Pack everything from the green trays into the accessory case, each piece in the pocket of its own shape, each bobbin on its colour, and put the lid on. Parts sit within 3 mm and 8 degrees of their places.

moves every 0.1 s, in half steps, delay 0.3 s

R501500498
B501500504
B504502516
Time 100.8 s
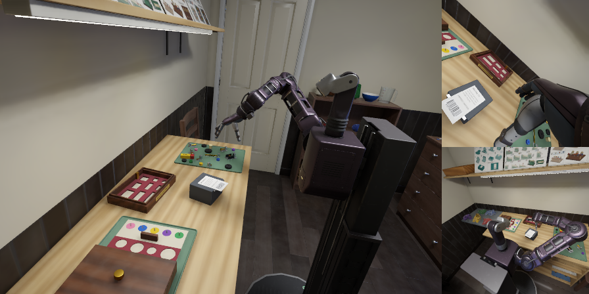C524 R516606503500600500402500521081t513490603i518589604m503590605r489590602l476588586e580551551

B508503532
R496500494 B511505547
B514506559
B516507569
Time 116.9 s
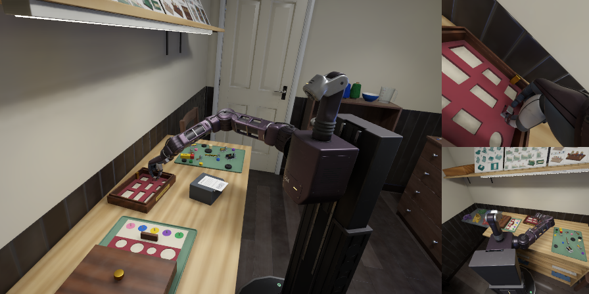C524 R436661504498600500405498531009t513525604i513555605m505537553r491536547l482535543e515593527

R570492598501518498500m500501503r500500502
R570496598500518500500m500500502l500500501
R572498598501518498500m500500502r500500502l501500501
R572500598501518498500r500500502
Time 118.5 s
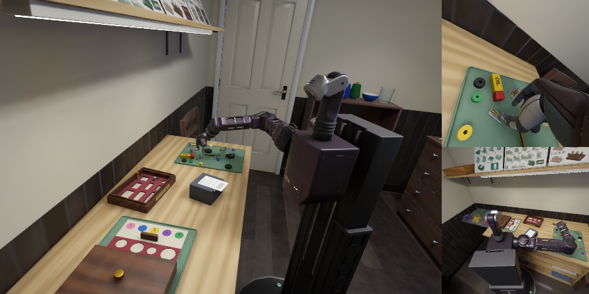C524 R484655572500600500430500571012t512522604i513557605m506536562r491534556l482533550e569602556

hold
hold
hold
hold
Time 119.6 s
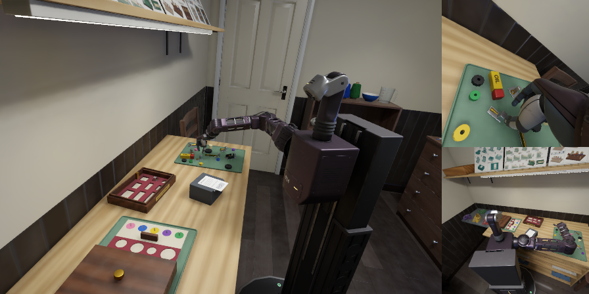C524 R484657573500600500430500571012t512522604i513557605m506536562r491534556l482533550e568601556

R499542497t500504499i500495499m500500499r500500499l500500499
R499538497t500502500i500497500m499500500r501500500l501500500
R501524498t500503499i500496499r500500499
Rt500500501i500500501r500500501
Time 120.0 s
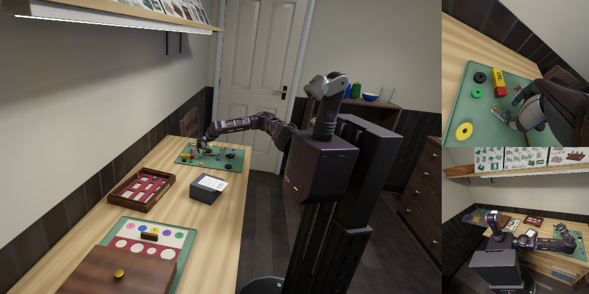C524 R484661572500600500430500571011t512523604i513556605m506536562r491534556l482533550e567601556

Rt500502500i500497499r499500500
Rt500502501i500497501
Rt500504500i500495500
Rt500504500
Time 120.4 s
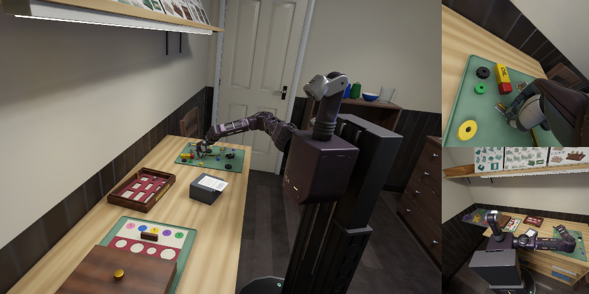C524 R484666572500600500430500571007t513525604i513553605m505536562r492534555l483533550e566601556

Rt500501500i500496500
Rt500505499i501494498l500500499
Rt501509497i502489496m501500498r500500498l500500498
R499496497t501513496i502487495m501500497
R499476496i502489496r501500497l501500498
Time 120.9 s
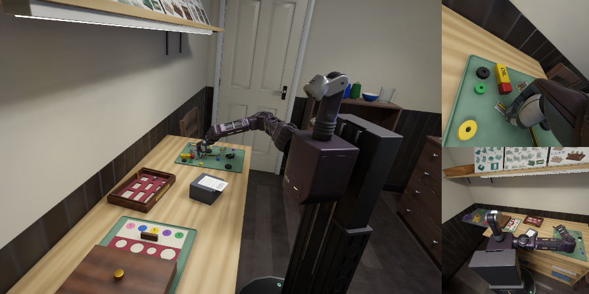C524 R484666572500600500430500571004t513527605i513550606m505536562r491534555l482533550e566601556

R496452488498496499500t501514496i502488496m500500497l501500498
R484436465496490499500m500500497r500500498
R469434437493484496500t502513496r500500498l500500498
R454450411493480496500
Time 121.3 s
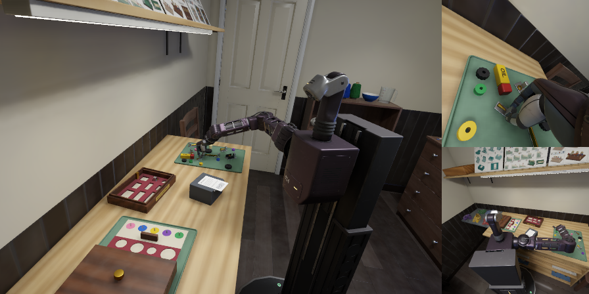C524 R484664572500600500430500571002t512528605i513548605m506537560r491533553l482533548e566601556

R448474398491480497500i502487495m500500497r500500498l500500498
R447490393492482497500
R446498391492484497500r500500498l500501498
R446500391492484497500m500500498r500501498
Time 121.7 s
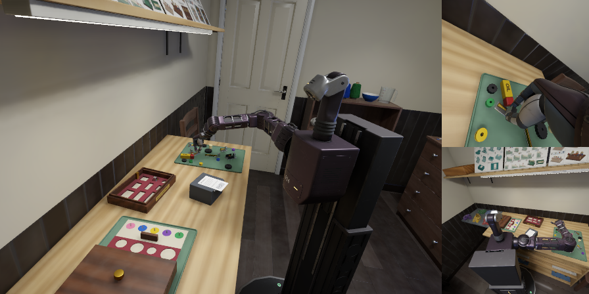C524 R479652562502600496424504564002t512528605i513549606m506537557r492533551l482533546e563599556

R446500391492484497500
R448498392492484497500
R448498392492484497500m500501499r499501499l500501499
R446498391492484499500e423470453
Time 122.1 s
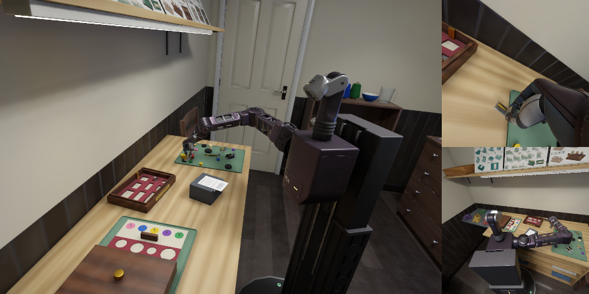C524 R468651541504600491417508555002t513528605i513549606m506537554r492533549l482533544e550595553

R446500393492484499500e421466446
R446500393494484500500e423472440
R449506394492484497500r500501499e428490438
R452516399492484497500e435504438
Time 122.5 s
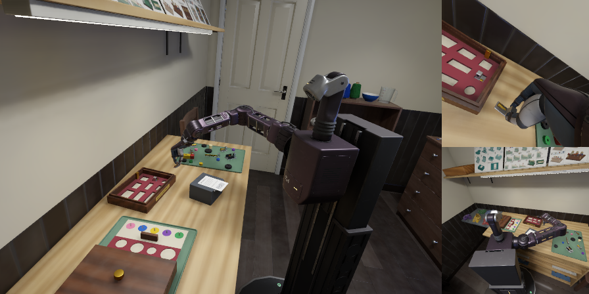C524 R457652520508599487411513545002t513528605i513549606m506538553r491535548l482534543e535591545

R458530412492484497500e444512441
R473538442494488500500
R488538473496492501500
R500528494
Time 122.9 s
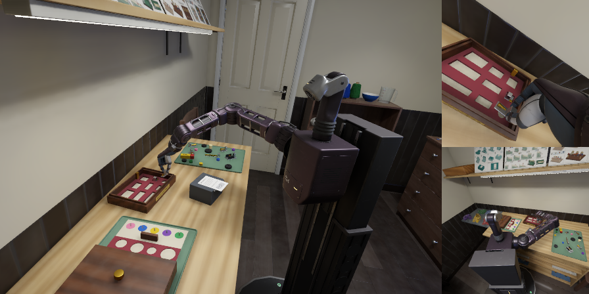C524 R447653499511598483407516534002t513528605i513549606m506538553r491535547l482535543e520588533

R503514499
R502504501
R503502499
hold
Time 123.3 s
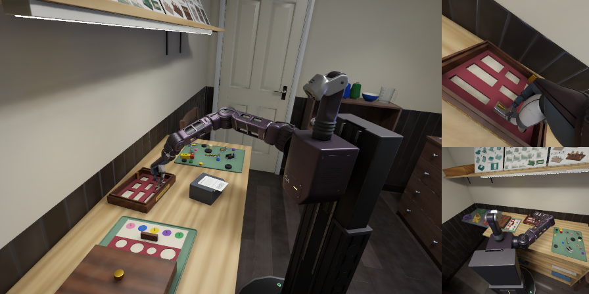C524 R443660491513597481406518527002t513528605i513549606m506538553r491536547l482535543e515591527

hold
hold
hold
hold
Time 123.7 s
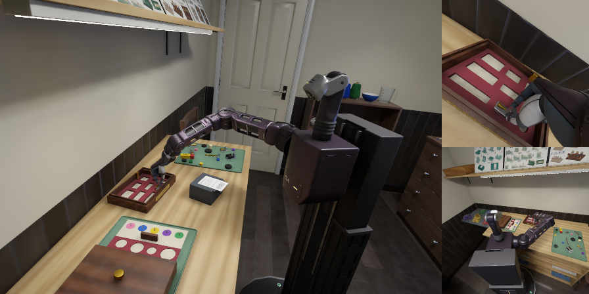C524 R443661491513597481405518527002t513528605i513549606m506538553r491536547l482535543e514592527

hold
hold
R504498501
hold
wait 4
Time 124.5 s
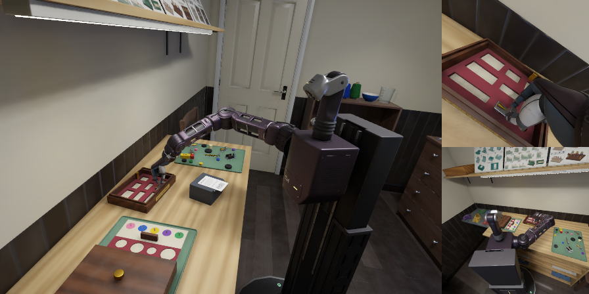C524 R443661492512597481405518527002t513528605i513549606m506538553r491536547l482535543e515592527

hold
R501502498
R499506497
R501508498
R501506498
R502504501
R501502504
hold
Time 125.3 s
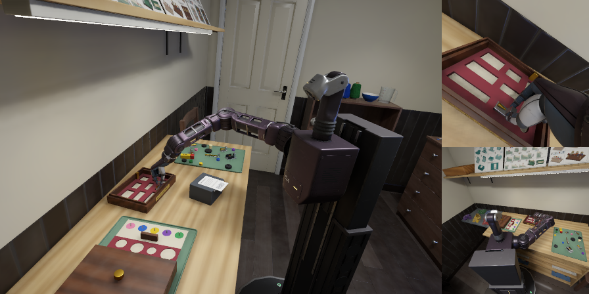C524 R443663491512597481405518527002t513528605i513549606m506538553r491536547l482535543e514592527

R501498503502500501500
R503500499507500504500
R504502495515500507500
R503504492517500506500
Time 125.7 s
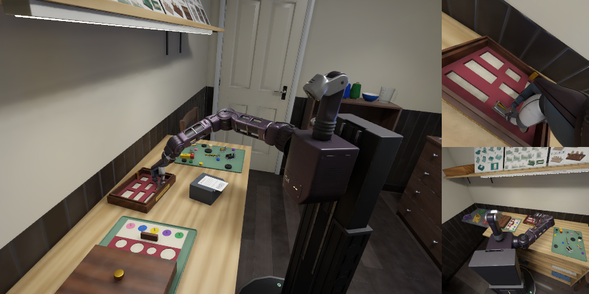C524 R442663492512597481405518527002t513528605i513549606m506538553r491536547l482535543e514593527

R501502492517498499500
R501502492516498497500
R503500492514500496500
R502500494510500497500
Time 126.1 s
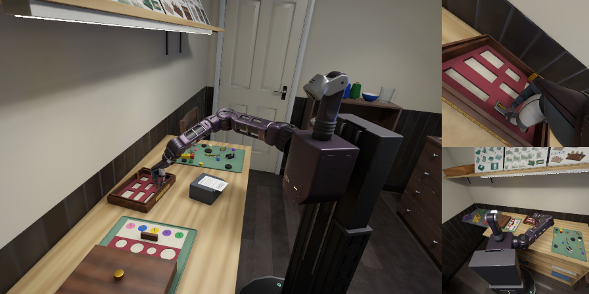C524 R442664492509599490405512529003t513528605i513548606m506538553r491536547l482535543e514592526

hold
hold
hold
hold
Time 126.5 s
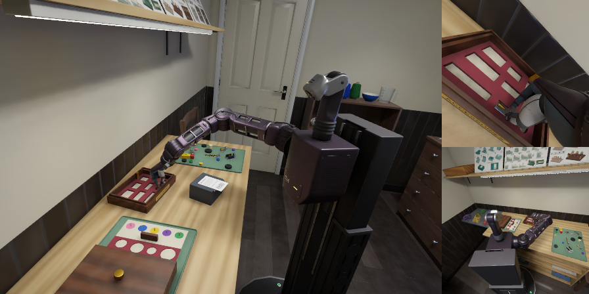C524 R442664491512599498405512529003t513528605i513548606m506538553r491536547l482535543e511592522

hold
R503500499
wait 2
Rt501507498i501494498
Rt499500500i500499500
Rt500498500i500502500
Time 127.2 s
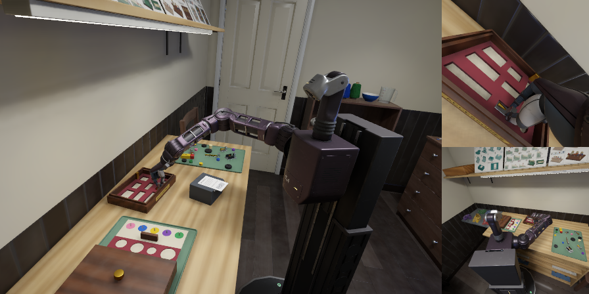C524 R443664491512599498405512529003t513528605i513548606m506538553r491536547l482535543e511592522

Rt500496500i499504500
Rt500496500i499505500
R501500498
hold
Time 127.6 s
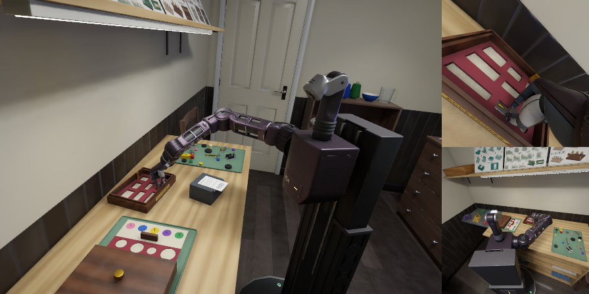C524 R443664491512599498405512529005t512526605i513549606m506538553r491536547l482535543e511592522

Rt501500500i499504500
hold
R503500499
R503498499i500504500
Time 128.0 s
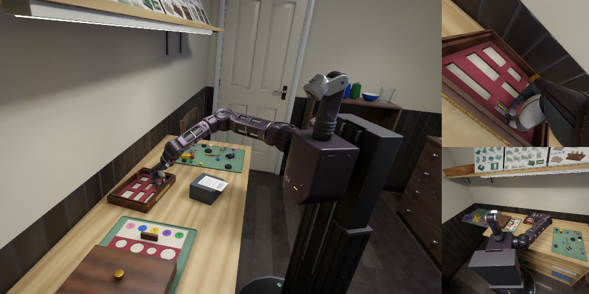C524 R442665491512599498405512529010t513523605i513553605m506538553r491536547l482535543e511592522

R504494499
R504490499
R503484497i500499501
R503474499500502500500m500500501r500500501l500500501
R503458505500506500500i500498500m500499504r500500503l500500502e506476506
R504450527502512501500t499499500i500501500m500500504r500499503l500499503
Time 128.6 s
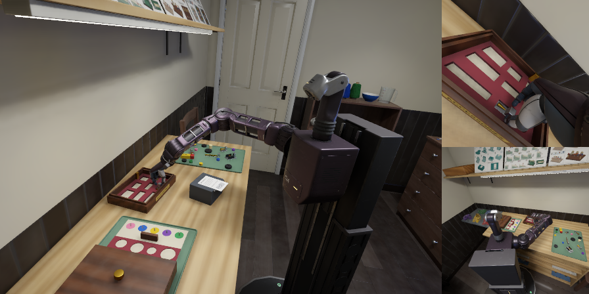C524 R443664491512599498405512529011t513523605i513557605m506538553r491536547l482535543e511592522

R505452559503522503500m500498505r500499505l501498505
R508464589503530503500i500501500m500500505l500499503
R510478609501534503500r500500503l500500503
R510490615504534501500m499500504r500500502l500500501
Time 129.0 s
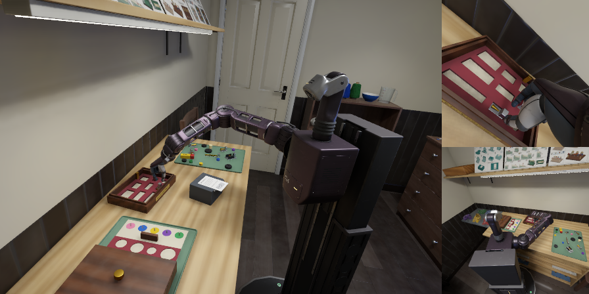C524 R443657493512599497406512533011t513523605i513555606m506537556r491535549l481534545e513588524

R509496617504532501500m499500502l501500501e531504534
R511498616503530503500r500500502l501500501e528504531
R516498615503530503500e528502529
R527498613503532503500l500500501
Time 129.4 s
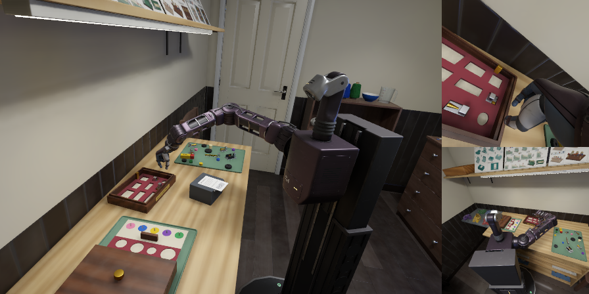C524 R444652513510599496415510552012t512522605i513557606m506537561r491535553l481533548e519588532

R537498610504534501500r500499501
R551498606503534503500
R562498597503534503500
R575498589503534503500
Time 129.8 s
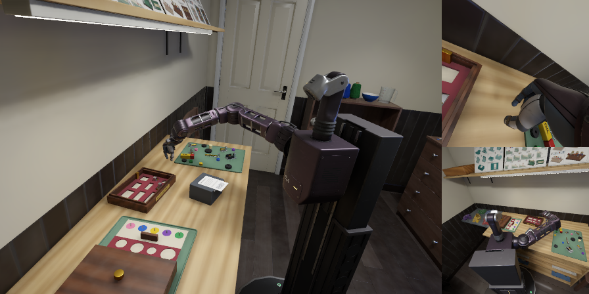C524 R447652536507600496428508569012t512522605i513557606m505536562r492534555l482533549e525588538

R584498581504534501500
R593498574504534501500
R598498565504534501500
R596500554504530501500
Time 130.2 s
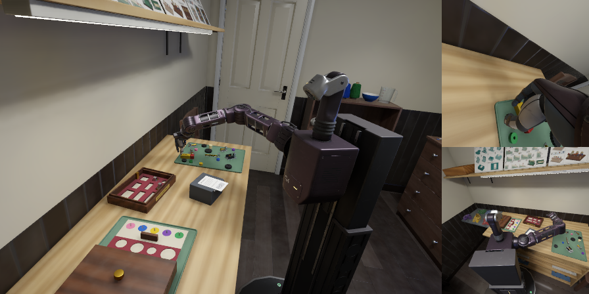C524 R458652556504600496446505584012t512522605i513557606m505536562r492534556l482533550e536591546

R588500540502526501500
R580500533502522501500
R583500535502524501500
R594500540502528501500
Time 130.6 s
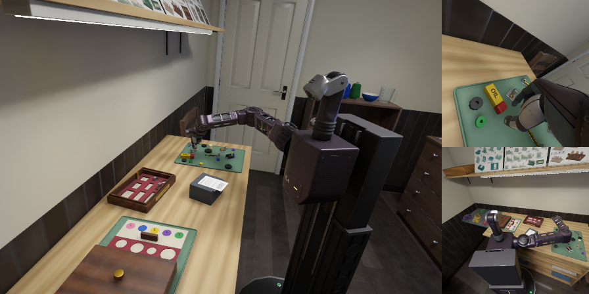C524 R477652569502600498466503594012t512522605i513557606m505536562r492534556l482533550e552596553

R599502544502530501500
R593506542504530501500
R576514532504526501500
R550520521502518501500
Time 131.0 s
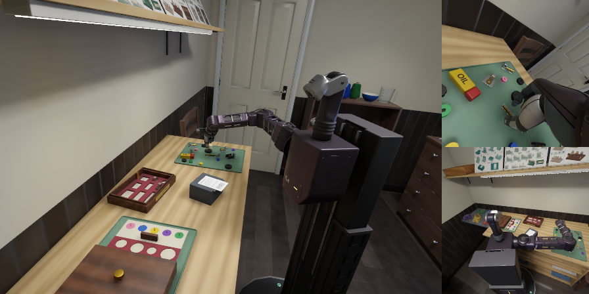C524 R494652577501600498483502598012t512522605i513557606m505536562r492534556l482533550e566597556

R527518509500510500500
R509514503
R503508499
R499504497
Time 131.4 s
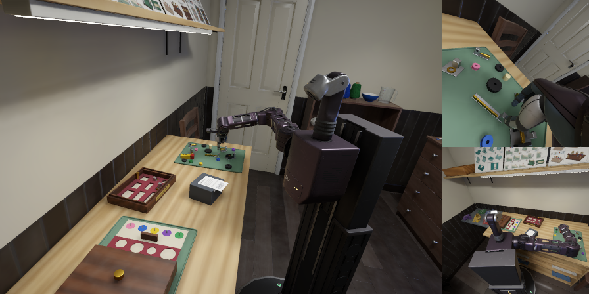C524 R509655584499600500500500600012t512522605i513557606m505536562r492534556l482533550e576595557

hold
R499500497
hold
hold
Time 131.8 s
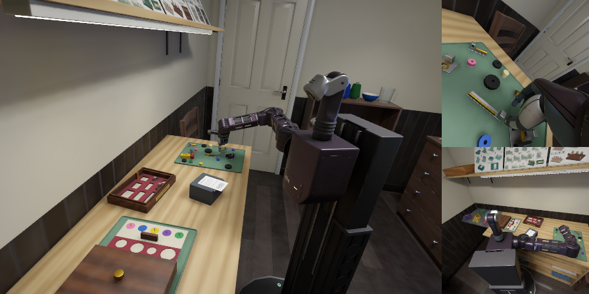C524 R511657585500600500501500600012t512522605i513557606m505536562r492534556l482533550e577595557

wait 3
R499498497
hold
hold
R499502497
R499516497
R498534499t500502499i500497499
R500542500t501507498i501493498r500500499
R501538498t500501500i500499500r500501500
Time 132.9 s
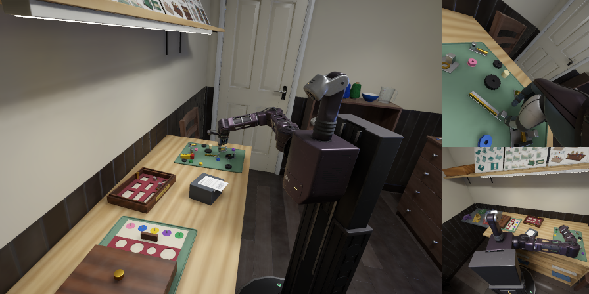C524 R510657585500600500501500600012t512522605i513557606m505536562r492534556l482533550e577595557

R501522498t500505499i500495499r500500499
Rt501509498i501492498m500500498r500500498l500500498
Rt501514496i502487496m500500497l501500498
Ri502489496r500500497
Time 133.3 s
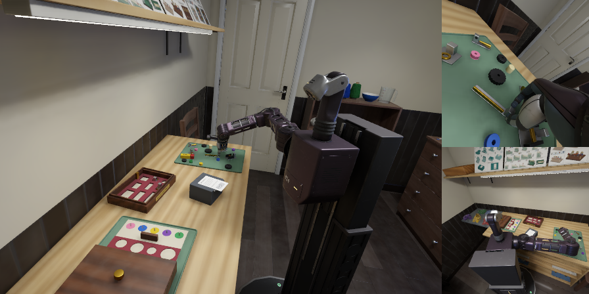C524 R510665585500600500501500600006t513526604i513553605m505536562r492534555l482533550e574595557

Ri502488496m500500497l501501498
R499496497500498500500t501511496r500500498l500500498
R499476497500494500500t501512496m500500497r500500498l500500498
R497454495498488499500r500500498l500500498
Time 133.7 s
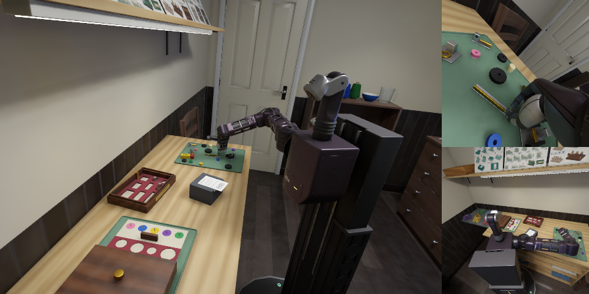C524 R510665585500600500501500600002t513529604i514550604m505537559r492534553l482533548e574595557

R488434485496478501500
R473430474494466500500m500500498r500500498l500501498
R458442462492460499500
R448462455491460501500
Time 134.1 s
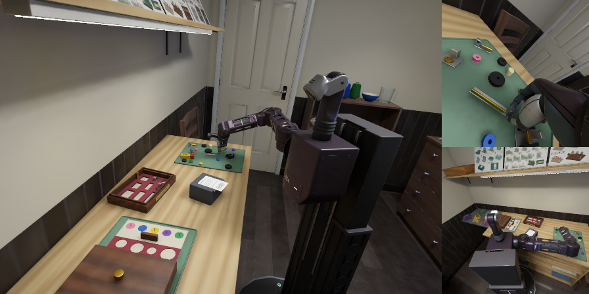C524 R510660584500600499496501600001t513529604i514550605m505537556r492534550l482534545e576595557

R438478445491460501500t502512496m500501498r500501499l500501499
R431488436491458501500
R424494430491458501500
R419498426493458502500
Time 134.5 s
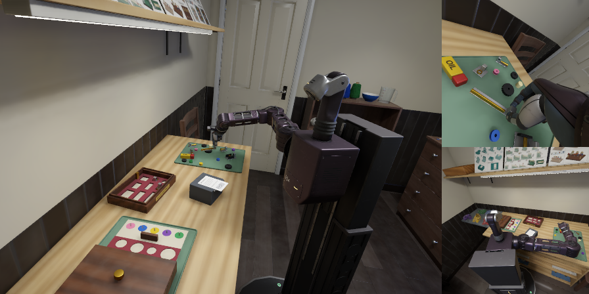C524 R502650577500600494470506595001t513529604i514550605m505537554r492534549l482534544e577593557

R418500426493460502500r500501499
R420500424491460501500
R425500424491460501500
R430500421491460501500
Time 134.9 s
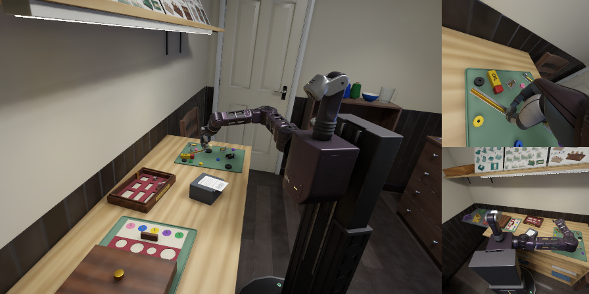C524 R487649564502599489444510582002t513529604i514550605m505538553r492534548l482535543e568594557

R432498420491460501500
R435498417490460503500
R437498411493466502500
R441500406495474503500
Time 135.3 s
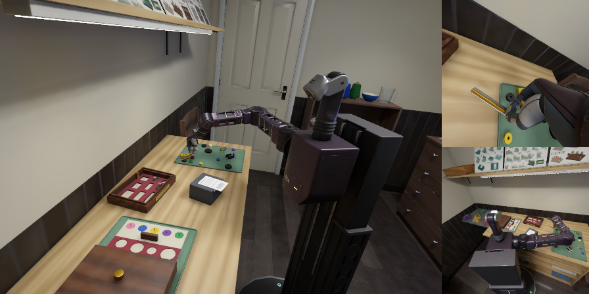C524 R472649549506599484424515563002t513529604i514550605m505538553r492535547l482535543e555595554

R442498398497484501500
R446500393497490501500
R449498388497492501500e431526453
R456500386497490501500e436526453
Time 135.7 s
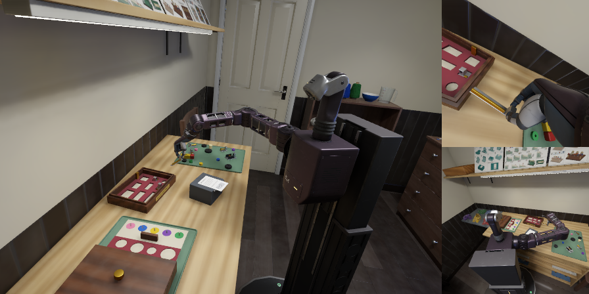C524 R459649531509598481412517545002t513529604i514550605m505538553r492535547l482535543e543596550

R461500385497490501500
R463498384497490501500
R463502384499492502500
R465508385497490501500t503512496r499501499
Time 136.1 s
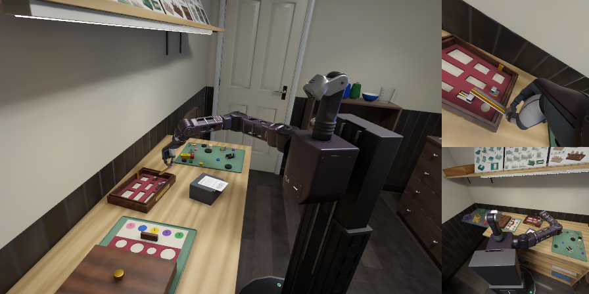C524 R449649509510598480409517539002t513529604i514550605m505538553r492535547l482535543e529600541

R468526396497490501500
R475544411497490501500
R485552444
R496546475499496502500
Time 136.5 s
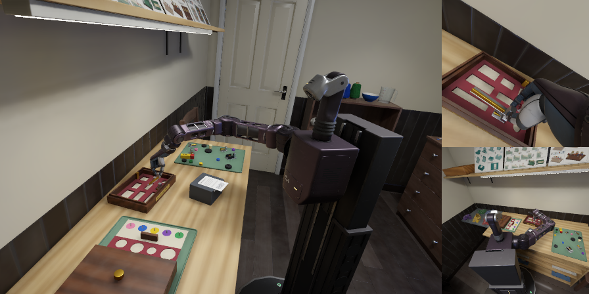C524 R442650487511597480407517532002t513529604i514550605m505538553r491536547l482535543e517602529

R502528494
R503514499
R502504501
R503502499
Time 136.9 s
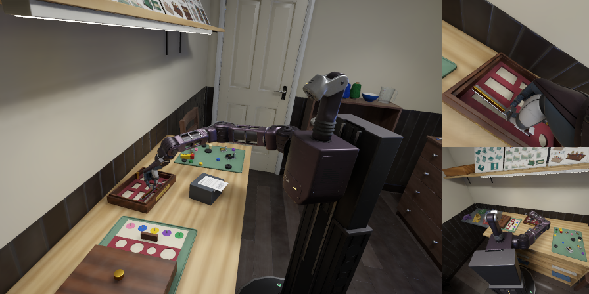C524 R439660477512597479406517528002t514529604i514550605m505538553r491536547l482535543e511607520

hold
R503500499
hold
hold
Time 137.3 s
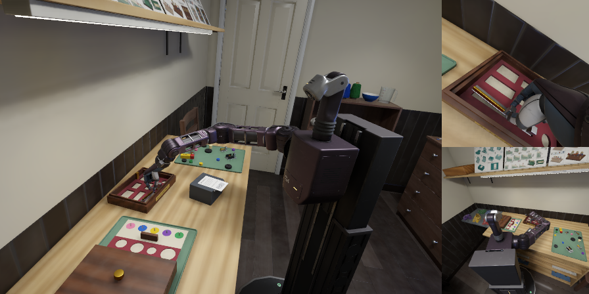C524 R439661477511597479406517528002t514529604i514550605m505538553r491536547l482535543e511608520

hold
hold
hold
R504496499
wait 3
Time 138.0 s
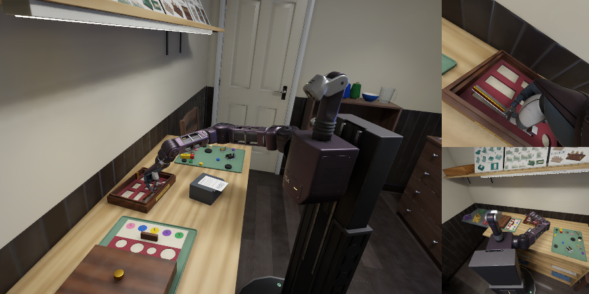C524 R439662477511597479406517528002t514529604i514550605m505538553r491536547l482535543e511608520

R504502499500498500500
R504504499e504494506
R504506499499498502500
R502506501
R501504503
